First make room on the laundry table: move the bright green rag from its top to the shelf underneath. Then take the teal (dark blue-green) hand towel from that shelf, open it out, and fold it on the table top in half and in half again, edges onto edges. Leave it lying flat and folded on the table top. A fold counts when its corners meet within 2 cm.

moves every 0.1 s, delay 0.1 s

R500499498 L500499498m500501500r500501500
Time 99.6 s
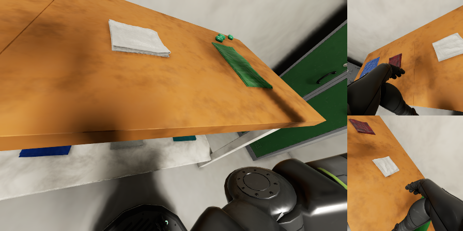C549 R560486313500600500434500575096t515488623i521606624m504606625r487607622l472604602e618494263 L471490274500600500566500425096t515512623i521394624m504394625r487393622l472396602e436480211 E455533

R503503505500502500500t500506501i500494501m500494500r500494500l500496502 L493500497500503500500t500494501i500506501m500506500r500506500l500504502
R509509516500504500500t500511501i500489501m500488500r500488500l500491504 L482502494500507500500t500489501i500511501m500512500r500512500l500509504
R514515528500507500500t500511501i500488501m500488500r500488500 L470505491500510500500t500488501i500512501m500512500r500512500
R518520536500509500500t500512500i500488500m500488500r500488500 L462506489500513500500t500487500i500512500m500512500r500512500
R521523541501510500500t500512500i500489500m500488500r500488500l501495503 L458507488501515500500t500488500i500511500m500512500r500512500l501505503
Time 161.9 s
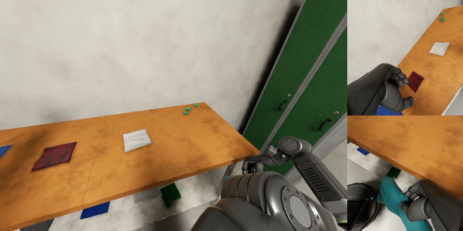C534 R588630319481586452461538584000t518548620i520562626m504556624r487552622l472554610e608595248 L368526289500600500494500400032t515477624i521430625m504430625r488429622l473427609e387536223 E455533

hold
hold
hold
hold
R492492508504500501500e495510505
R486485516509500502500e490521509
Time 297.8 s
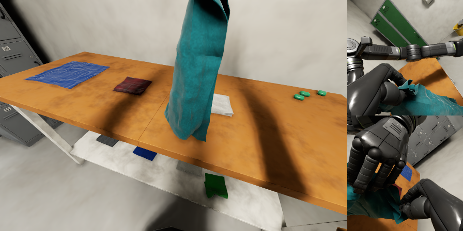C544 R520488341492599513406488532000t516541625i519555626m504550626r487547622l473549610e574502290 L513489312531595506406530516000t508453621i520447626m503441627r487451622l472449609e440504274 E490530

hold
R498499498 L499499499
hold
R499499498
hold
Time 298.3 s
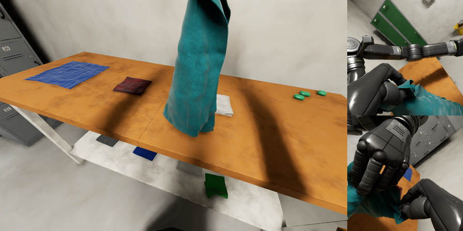C544 R519488340492599513406488532000t516541625i519555626m504550626r487547622l473549610e575503290 L513489312531595507406530516000t508453621i520447626m503441627r487452621l473450609e441504274 E490530

hold
hold
L498499498
hold
hold
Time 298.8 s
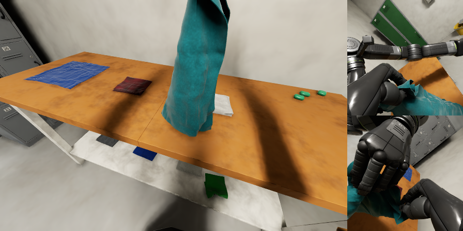C544 R520488340492599513406488532000t516541625i519555626m504550626r487547622l473549610e575503290 L513489312531595507406530516000t508453621i520447626m503441627r487452621l473450609e441504274 E490530

hold
hold
hold
hold
hold
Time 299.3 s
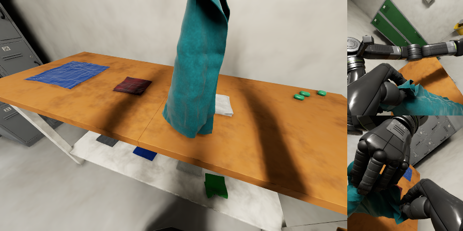C544 R520488340492599513406488532000t516541625i519555626m504550626r487547622l473549610e575503290 L513489312531595507406530516000t508453621i520447626m503441627r487452621l473450609e441504274 E490530

hold
hold
hold
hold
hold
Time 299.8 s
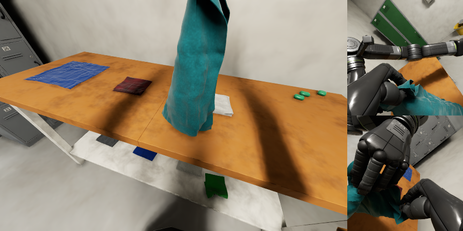C544 R520488340492599513406488532000t516541625i519555626m504550626r487547622l473549610e575503290 L513489312531595507406530516000t508453621i520447626m503441627r487452621l473450609e441504274 E490530

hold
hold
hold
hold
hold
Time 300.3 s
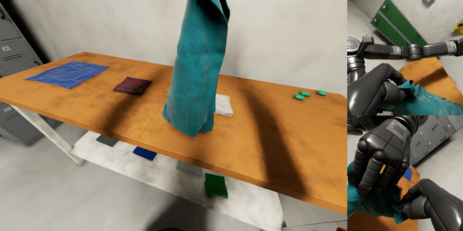C544 R520488340492599513406488532000t516541625i519555626m504550626r487547622l473549610e575503290 L513489312531595507406530516000t508453621i520447626m503441627r487452621l473450609e441504274 E490530

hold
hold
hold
R501500498500502500500 L497506500501502503500
R502501497500504499500 L496513502501505507500
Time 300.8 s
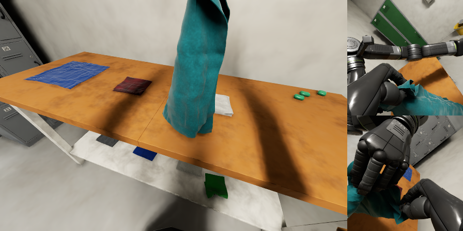C544 R520488340492599513406488532000t516541625i519555626m504550626r487547622l473549610e575503290 L513489312531595507406529516000t508453621i520447626m503441627r487452621l473450609e441504274 E490530

R503501497500504499500 L496516502501506508500e509498499
R502500497500503499500 L496513501501505507500e506496497
L496507500e504497499
L498501499500501501500e504499500
hold
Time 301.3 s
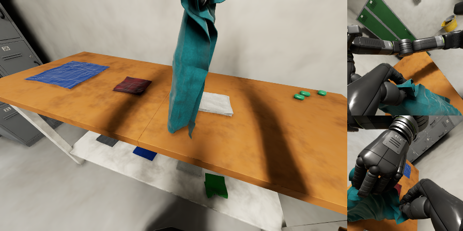C544 R521489339494599513408489537000t516541625i519555626m504550626r487547622l473549610e577503289 L511496314521598506405519523000t508453621i520447626m503441627r487452621l473450609e444503274 E490530

hold
hold
hold
L499499498
hold
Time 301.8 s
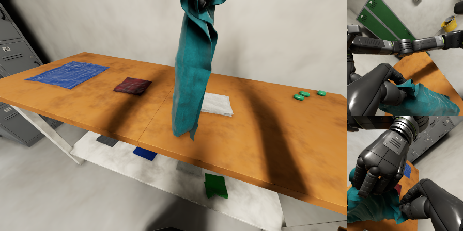C544 R521489340494599513408489537000t516541625i519555626m504550626r487547622l473549610e577503290 L511496314521598506405519524000t508453621i520447626m503441627r487452621l472450609e444503274 E490530

hold
hold
hold
hold
hold
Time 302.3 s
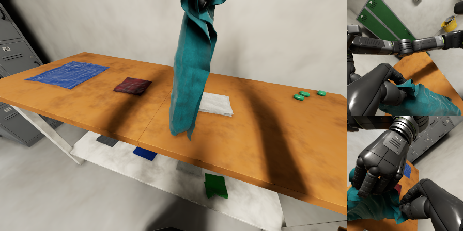C544 R521489339494599513408489537000t516541625i519555626m504550626r487547622l473549610e577503290 L511496314521598506405519524000t508453621i520447626m503441627r487452621l472450609e444503274 E490530

hold
hold
hold
hold
hold
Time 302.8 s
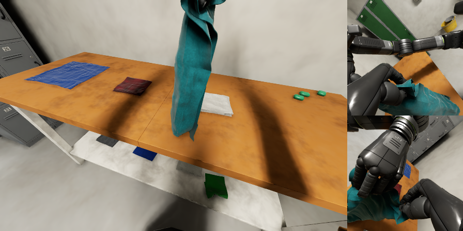C544 R521489339494599513408489537000t516541625i519555626m504550626r487547622l473549610e577503290 L511496314521598506405519523000t508453621i520447626m503441627r487452621l472450609e444503274 E490530

hold
hold
hold
hold
hold
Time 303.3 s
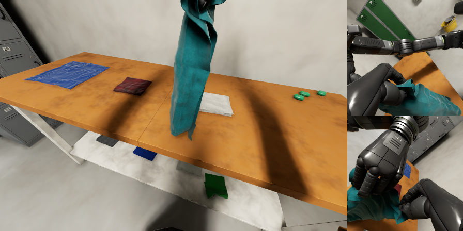C544 R521489339494599513408489537000t516541625i519555626m504550626r487547622l473549610e577503290 L511496314521598506405519523000t508453621i520447626m503441627r487452621l472450609e444503274 E490530

hold
R499507503500502500500 L496509503500502500500
R498516508500503500500 L494518509500503500500
R496521511500503500500 L491522513500503500500
R493520512501503501500 L490521514500503500500
R492518511501503501500e505509505 L488520513500503500500
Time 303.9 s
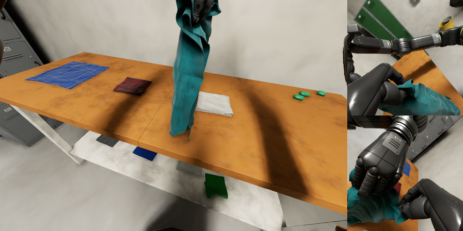C544 R520495343494599513409489540000t516541625i519555626m504550626r487547622l473549610e579507292 L509502318521598505406519527000t508453621i520447626m503441627r487452621l472450609e442507276 E490530

R491517511500502500500 L488518512500502500500
R490517511500502500500 L488518512500502500500
R489517512 L487518513500502500500
R489518513500502500500 L487519513500502501500
R488517512 L487518513
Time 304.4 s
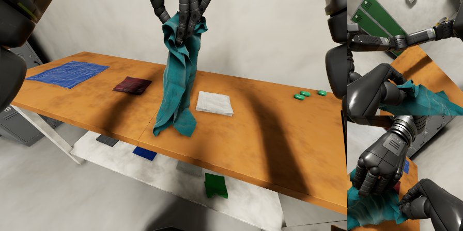C544 R516505350494599514411488544000t516541625i519555626m504550626r487547622l473549610e580512294 L503513325521598504407519531000t508453621i520447626m503441627r487452621l472450609e440514280 E490530

R488517512501501500500 L487518513501501501500
R489516512501501500500 L487517513501502501500
R489515511 L488516511
R491512509500501500500 L491513509
R495507504 L493507505
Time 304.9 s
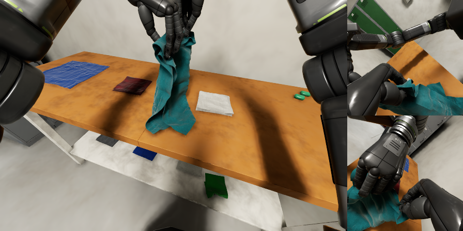C544 R510514357494599514412488546000t516541625i519555626m504550626r487547622l473549610e577517297 L497522333520598503408518534000t508453621i520447626m503441627r487452621l472450609e441518282 E490530

R498501500
L499499497
hold
hold
hold
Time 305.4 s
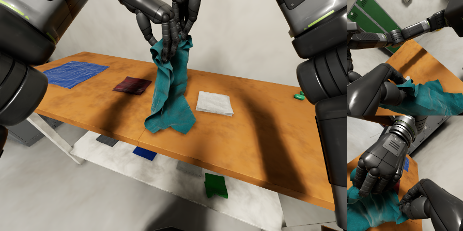C544 R509516358495599514412488546000t516541625i519555626m504550626r487547622l473549610e577518298 L495524334520598504407517533000t508453621i520447626m503441627r487452621l472450609e441519283 E490530

hold
hold
R501489493 L502488492500500499500e501493496
R503480487500499500500 L505478486500499498500e499489495
R504473483 L507472482501499498500e498488493
R505474483500498500500 L507473481500498497500e498490496
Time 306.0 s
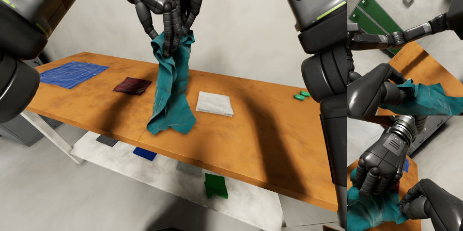C544 R510511355494599514412488546000t516541625i519555626m504550626r487547622l473549610e577516297 L497519331521598504407519533000t508453621i520447626m503441627r487452621l472450609e440517281 E490530

R505471483 L508470481500498497500e500488494
R506474483500498500500 L508472482500498497500e501489494
R507474482500497500500 L511472480500498498500e502488493
R509476481500497499500 L512474479499498498500e503488493
R511478480500497499500 L514477478499498499500
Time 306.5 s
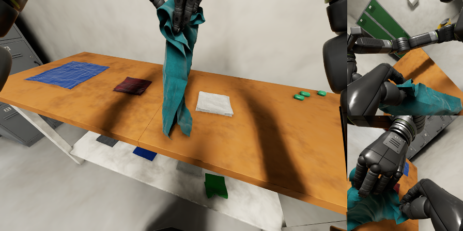C544 R514498347494599514410488542000t516541625i519555626m504550626r487547622l473549610e576508293 L503505322525597504407523529000t508453621i520447626m503441627r487452621l472450609e439510278 E490530

R512481481500497499500 L514479479499497500500
R511485484 L513483482
R508489487500498500500 L510488486500498501500
R504493492 L505494491
R501497497 L501497496
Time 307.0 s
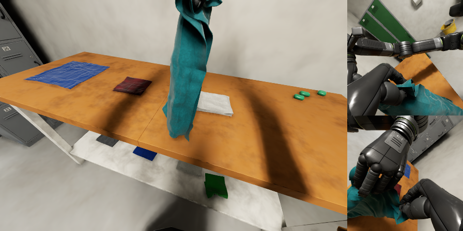C544 R519490339494599514408489538000t516541625i519555626m504550626r487547622l473549610e577504290 L509496313524597504406522525000t508453621i520447626m503441627r487452621l472450609e441505275 E490530

hold
hold
hold
hold
hold
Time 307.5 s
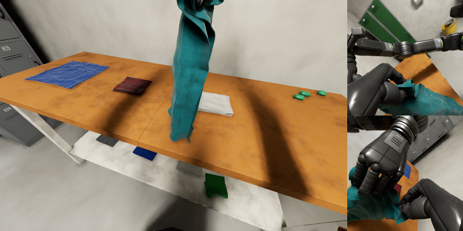C544 R520490339494599514408489538000t516541625i519555626m504550626r487547622l473549610e577504290 L509496313524597504406523525000t508453621i520447626m503441627r487452621l472450609e441505274 E490530

L499499498
L499499498
hold
hold
hold
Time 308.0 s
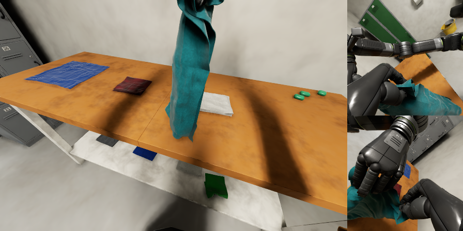C544 R520490339494599514408489538000t516541625i519555626m504550626r487547622l473549610e577504290 L510496313525597504406523525000t508453621i520447626m503441627r487452621l472450609e441505275 E490530

hold
hold
hold
hold
hold
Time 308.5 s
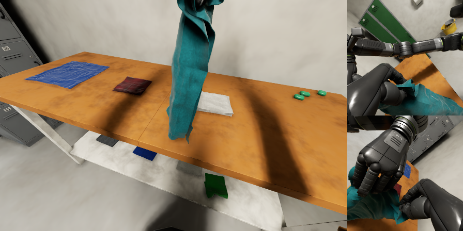C544 R520490339494599514408489538000t516541625i519555626m504550626r487547622l473549610e577504290 L509496313525597504406523525000t508453621i520447626m503441627r487452621l472450609e441505275 E490530

hold
hold
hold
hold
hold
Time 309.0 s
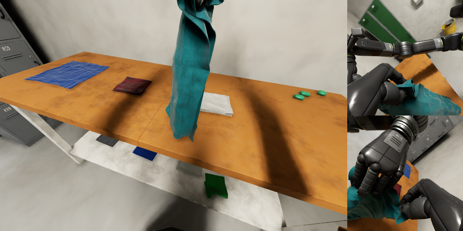C544 R520490339494599514408489538000t516541625i519555626m504550626r487547622l473549610e577504290 L509496313525597504406523525000t508453621i520447626m503441627r487452621l472450609e441505275 E490530

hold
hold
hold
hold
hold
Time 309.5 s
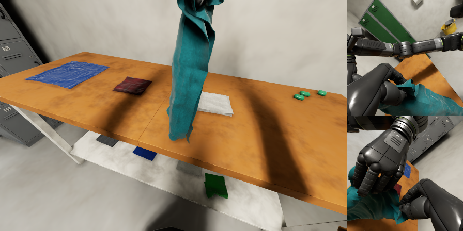C544 R520490339494599514408489538000t516541625i519555626m504550626r487547622l473549610e577504290 L509496313524597504406523525000t508453621i520447626m503441627r487452621l472450609e441505275 E490530

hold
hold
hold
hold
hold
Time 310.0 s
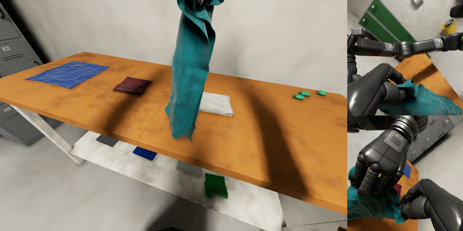C544 R520490339494599514408489538000t516541625i519555626m504550626r487547622l473549610e577504290 L509496313524597504406523525000t508453621i520447626m503441627r487452621l472450609e441505275 E490530

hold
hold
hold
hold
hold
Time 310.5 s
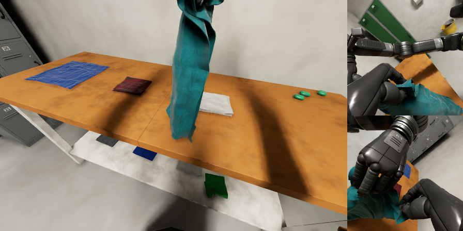C544 R520490339494599514408489538000t516541625i519555626m504550626r487547622l473549610e577504290 L509496313524597504406523525000t508453621i520447626m503441627r487452621l472450609e441505275 E490530

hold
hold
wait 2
R490509501497500501500 L492509501497500501500
R481520505495500502500 L483520505495500502500
R473528509495500503500e497516512 L475528509494500502500
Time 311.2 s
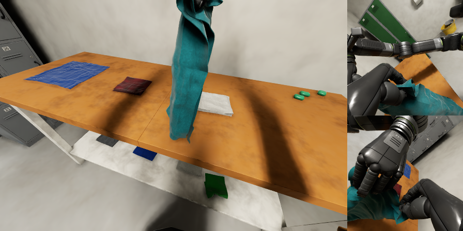C544 R518491339493599512408489538000t516541625i519555626m504550626r487547622l473549610e577505291 L509497313524597503406522525000t508453621i520447626m503441627r487452621l472450609e440506275 E490530

R470529509496500504500 L472529510495500502500
R469528508498499505500 L471528509496500501500
R469526508500499506500 L470526508e474517503
R467526509501500506500 L468526508499500500500e473517501
R466526509502500505500 L467525509
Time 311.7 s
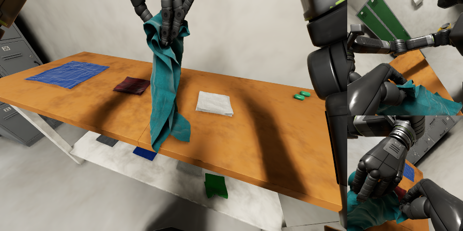C544 R503506344485599506409484538000t516541625i519555626m504550626r487547622l473549610e576514297 L495512318521598495405522523000t508453621i520447626m503441627r487453621l472450609e428516279 E490530

R466528509502500505500 L467526509
R468527509502500505500 L468526510
R470528509502500505500e491517509 L469528509
R470529509502500504500e491518507 L470529509
R470531508502500504500e487518509 L469530509
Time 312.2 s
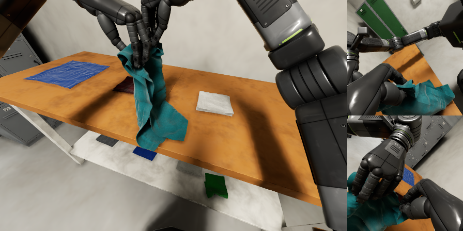C544 R486521350477597509411475537000t516541625i519555626m504550626r487547622l473549610e572524302 L478527324522597495405522523000t508453621i520447626m503441627r487453621l472450609e416526278 E490530

R470531509502500504500e486519508 L470530509
R471531509502501504500 L470531509
R472529508502500504500 L472529508
R476526506501500503500 L475525507
R481521505501500502500 L481520505
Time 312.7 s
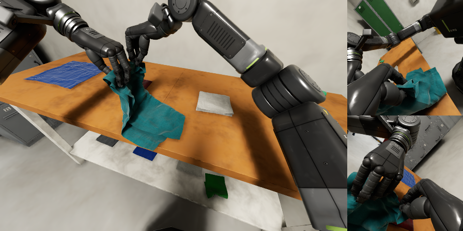C544 R470538355470595512413468537000t516541625i519555626m504550626r487547622l473549610e565534306 L462544329522597494405522523000t508453621i520447626m503441627r487453621l472450609e407537277 E490530

R490510503 L490510502
L497503500
R502498499 L501498499
hold
R501499499
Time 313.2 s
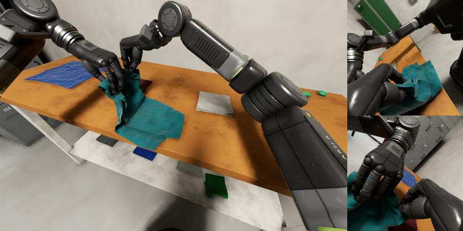C544 R464544357469594513413466536000t516541625i519555626m504550626r487547622l473549610e562537307 L456550331522597495405522523000t508453621i520447626m503441627r487453621l472450609e405540276 E490530

hold
R501499499 L502499500
R502499499
hold
hold
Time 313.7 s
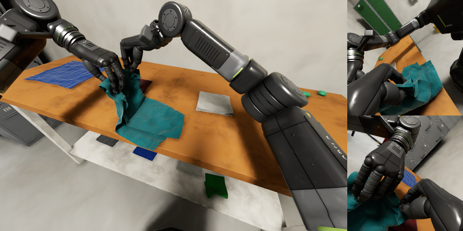C544 R464544357469594513413466536000t516541625i519555626m504550626r487547622l473549610e562538307 L457550332521598495405522523000t508453621i520447626m503441627r487453621l472450609e406540276 E490530

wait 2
R491506501 L494504500
R482514504 L486510502
R476520504500500501500 L480515503
R476521504 L480516502e494504497
R476521504 L481516502
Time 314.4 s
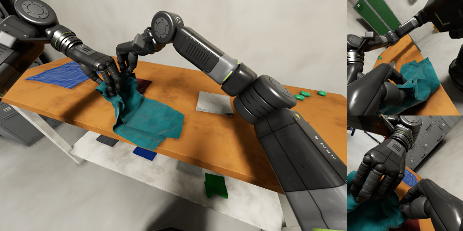C544 R458549359468594513413466536000t516541625i519555626m504550626r487547622l473549610e557540307 L451553333522598495405522523000t508453621i520447626m503441627r487453621l472450609e404542276 E490530

R477522503 L482516501501500501500
R479523503e479509498 L483518502
R481525504 L484519502
R482525503 L485520502
R483526502 L486520502
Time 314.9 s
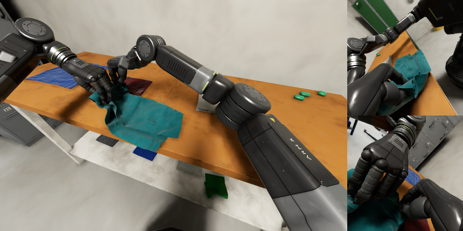C544 R446562362468594513413466536000t516541625i519555626m504550626r487547622l473549610e546545307 L442564334521598495405522523000t508453621i520447626m503441627r487453621l472450609e401545274 E490530

R485522502 L489516501
R490516501e487505497 L492512500
R495507500 L496506500
hold
hold
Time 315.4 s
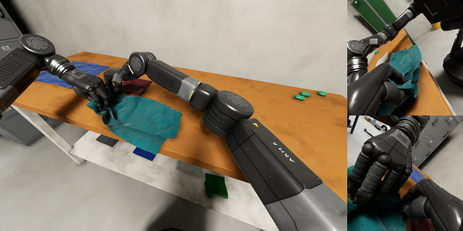C544 R439573363468594513413466536000t516541625i519555626m504550626r487547622l473549610e539549305 L436572335521598495405522523000t508453621i520447626m503441627r487453621l472450609e400549273 E490530

R502499498501500500500
hold
hold
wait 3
R502498499 L502498498
hold
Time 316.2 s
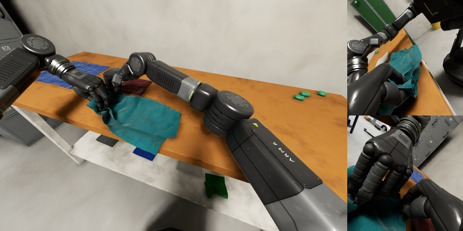C544 R439573363468594514413465536000t516541625i519555626m504550626r487547622l473549610e539549306 L436572336521598495405521523000t508453621i520447626m503441627r487453621l472450609e400549274 E490530

hold
R502499498
hold
Rt503529485i500482492m500493495r500503500l499502500
Rt501511494i501496497m500505498r500507500l497512501
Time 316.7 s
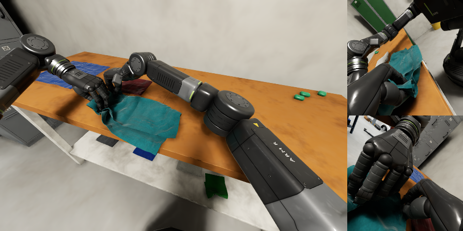C544 R439573363468594514413465536000t516541625i519555626m504550626r487547622l473549610e539549306 L436572335521598495405521523000t508453621i520447626m503441627r487453621l472450609e400549273 E490530

Rt500488499i503510499m500513500r499517501l499519501
Rt500479500i503514500m501517500r500519500l500522500
Rt499476501i502517500m500514501l502513499
Rt500487501i501510500m500511500r501508499l502507499
Rt500496500i501503499r500506500l501503499
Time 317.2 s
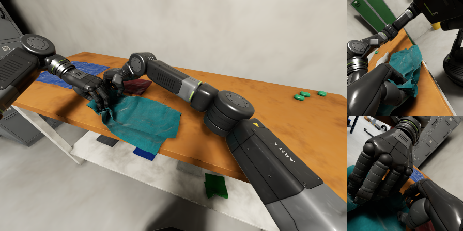C544 R439573363468594514413465536032t515522624i521571626m504568625r487567622l472572610e539549306 L436572335521598495405521523000t508453621i520447626m503441627r487453621l472450609e400549273 E490530

Rt500501500m500503500
Ri500499500r500503500
hold
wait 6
R503485499
R506472499500501500500
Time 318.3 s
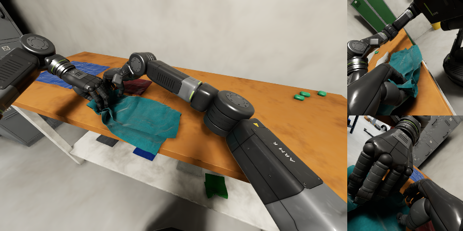C544 R439573363468594514413465536035t515522624i521572625m504572625r488572622l473574609e539549306 L436572335521598495405521523000t508453621i520447626m503441627r487453621l472450609e400549273 E490530

R517466497499503499500
R529469494499505498500
R538474491498506497500e537481503
R542482487498507496500
R542490481497508496500
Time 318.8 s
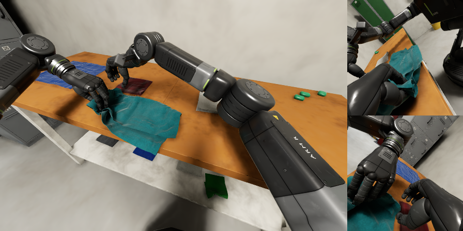C544 R449559361471595514415468542035t515522624i521572625m504572625r488572622l473574609e549541307 L436572335521598495405521523000t508453621i520447626m503441627r487453621l472450609e400549273 E490530

R541496476496509495500
R539499473496510495500
R539501472496510494500
R538502472496509494500e532489492
R538502471495509494500e530489491
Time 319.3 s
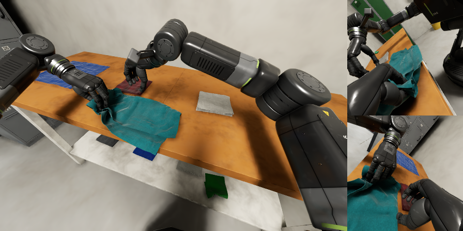C544 R471557349482598513421478558035t515522624i521572625m504572625r488572622l473574609e572534305 L436571335521598495405522523000t508453621i520447626m503441627r487453621l472450609e400549273 E490530

R537502470495510495500e530492490
R536505470495509495500e527494490
R533508469495508495500e524495490
R530512467495507495500e521498491
R525514467495506495500e519500492
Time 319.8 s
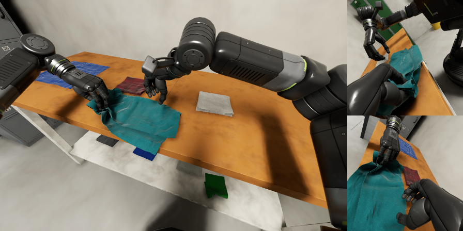C544 R490560333492599507431490572035t515522624i521572625m504572625r488572622l473574609e588530299 L436571335521598495405521523000t508453621i520447626m503441627r487453621l472450609e400549274 E490530

R522514469495505495500e514499493
R517511475496504497500
R512509481497503498500
R506504490 L500499499
R502501496
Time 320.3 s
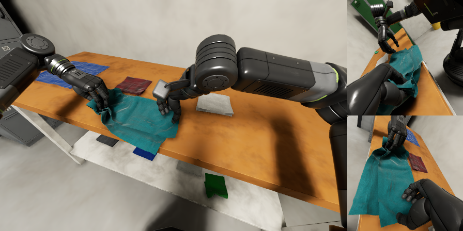C544 R501566319499600500438499578035t515522624i521572625m504572625r488572622l473574609e596530296 L436571335521598495405521523000t508453621i520447626m503441627r487453621l472450609e400549274 E490530

R500499499500500499500
R500499499
hold
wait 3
R499499500
hold
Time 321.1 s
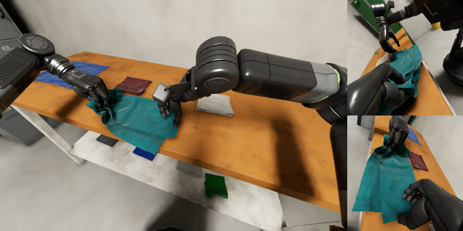C544 R502567318500600500438500578035t515522624i521572625m504572625r488572622l473574609e596529296 L436571335521598495405521523000t508453621i520447626m503441627r487453621l472450609e400549274 E490530

hold
hold
R500508498
R500517497
R499521497
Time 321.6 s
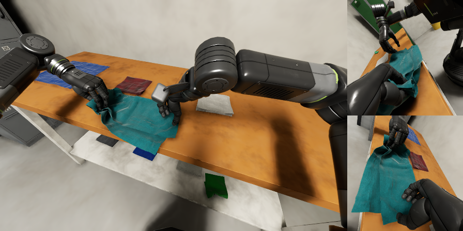C544 R501568319500600500438500578035t515522624i521572625m504572625r488572622l473574609e595530296 L436571335521598495405521523000t508453621i520447626m503441627r487453621l472450609e400549274 E490530

R499517498
R500510498
hold
hold
hold
